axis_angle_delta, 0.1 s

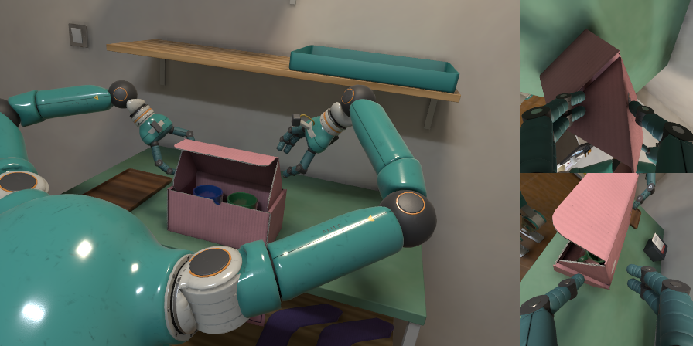R 555 -139 239, 9 66 -75, 71 49 51, 60, tips 0 -40 145, 12 36 146, -12 38 147. L 515 136 174, 27 -67 -69, 75 -30 58, 60, tips 0 40 145, 12 -37 147, -12 -38 146. Base. Camera -338 -497 595, 83 40 -38, 46 -88 9

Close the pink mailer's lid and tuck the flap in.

right position: -2.0 2.1 4.4; rotation: -0.49 0.20 -0.85 13.1; thumb: 0.0 0.1 0.0; index: 0.0 0.1 0.0; middle: 0.0 0.0 0.0
left position: -0.1 0.0 0.0; rotation: 0.17 -0.10 -0.98 0.1; gripper: 5.8; thumb: 0.0 -0.3 0.0; index: 0.0 0.0 0.0; middle: 0.0 -0.1 0.0
base: 0.0 0.0 0.0
